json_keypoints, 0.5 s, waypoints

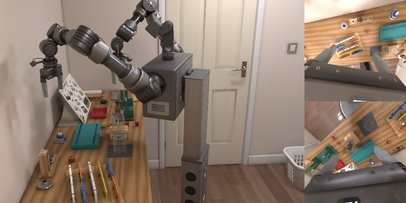R 379 -76 410, 0 0 -100, 0 100 0, 110. L 512 375 475, 0 0 -100, 1 -100 0, 110. Base. Camera -464 1656 1016, 32 -87 -37, -94 -34 -1
{"right": {"points": [379.5, -75.5, 530.4, 379.5, -140.5, 410.4, 379.5, -10.5, 410.4]}, "left": {"points": [511.1, 375.2, 595.1, 511.9, 310.4, 475.0, 511.2, 440.4, 475.2]}, "base": [0.0, 0.0, 0.000]}

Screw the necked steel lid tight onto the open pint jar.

{"right": {"points": [379.4, -75.2, 530.5, 379.4, -140.2, 410.5, 379.3, -10.2, 410.5]}, "left": {"points": [464.0, 506.9, 569.4, 506.6, 432.6, 463.1, 467.6, 554.7, 441.6]}}
